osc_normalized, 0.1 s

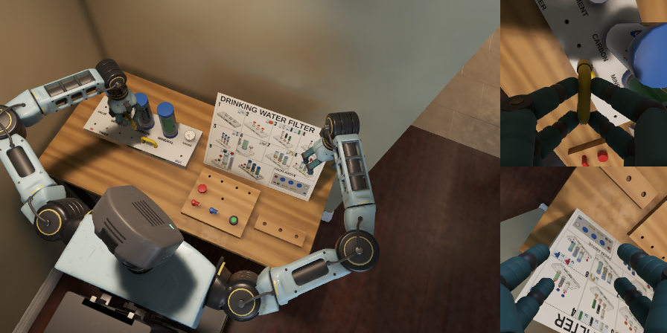R 522 -312 310, 0 0 -100, -64 77 0, 60, tips 19 -38 131, 19 38 131, -19 38 131, -19 -38 131. L 482 330 209, 0 -1 -100, 89 -45 0, 6, tips 19 12 130, 19 -10 131, -19 -11 131, -19 11 131. Base. Camera -33 -218 1322, 41 9 -91, 36 -93 8

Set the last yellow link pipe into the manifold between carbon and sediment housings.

[0.000, 0.000, 0.000, 0.000, 0.000, 0.000, -0.07, 0.000, 0.000, 0.000, 0.000, 0.000, 0.000, 0.000, 0.000, 0.000, 0.000, 0.000, 0.000, 0.006, 0.086, -0.060, 0.000, -0.002, 0.179, 1.00, 0.000, 0.000, 0.000, 0.000, 0.000, 0.000, 0.000, 0.000, 0.000, 0.000, 0.000, 0.000, 0.000, 0.000, 0.000]
